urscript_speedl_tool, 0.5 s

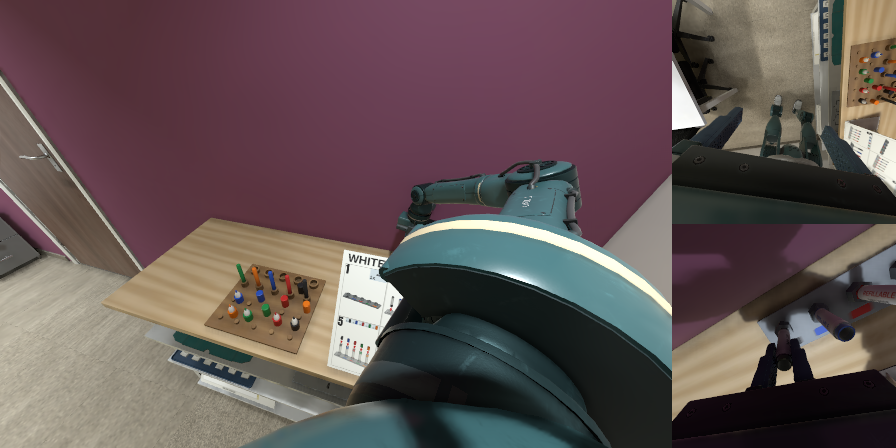R 258 525 585, -1 100 1, 85 1 -53, 19. L -372 180 26, 0 100 0, 61 0 79, 110. Base. Head -52 36. Camera 623, 0 59 81, 100 0 0

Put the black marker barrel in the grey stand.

speedl(in_tool([0.000, 0.000, 0.008, 0.00, 0.00, 0.00]), a=5) # right
rq_move(225) # right
speedl(in_tool([0.000, 0.000, 0.000, 0.00, 0.00, 0.00]), a=5) # left
rq_move(0) # left
set_base([0.000, 0.000, 0.000])
set_head([0.00, 0.00])
